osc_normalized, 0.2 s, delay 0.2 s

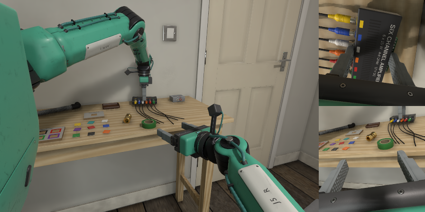R 465 282 78, -26 96 -7, 97 26 -1, 85. L 514 808 43, -1 0 -100, 26 97 0, 60. Camera 246 -203 324, 32 90 -31, 94 -33 0

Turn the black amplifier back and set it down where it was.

[-0.002, 0.001, 0.001, 0.000, 0.000, 0.000, -0.54, 0.003, 0.000, -0.001, 0.000, 0.000, 0.000, 0.10]
